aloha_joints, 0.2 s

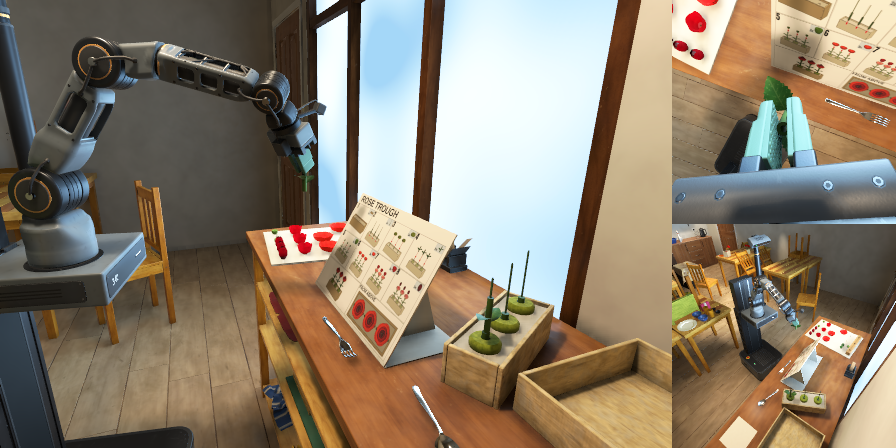R joints 9 26 79 27 57 119, 631 -20 369, 38 33 -86, 65 -76 0, 9. Torso joints 577. Base. Camera 545 -962 500, 16 94 -28, 99 -17 0
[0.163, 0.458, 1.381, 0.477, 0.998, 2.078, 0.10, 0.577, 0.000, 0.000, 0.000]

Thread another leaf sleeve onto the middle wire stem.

[0.165, 0.458, 1.381, 0.479, 0.998, 2.075, 0.00, 0.577, 0.000, 0.000, -0.108]
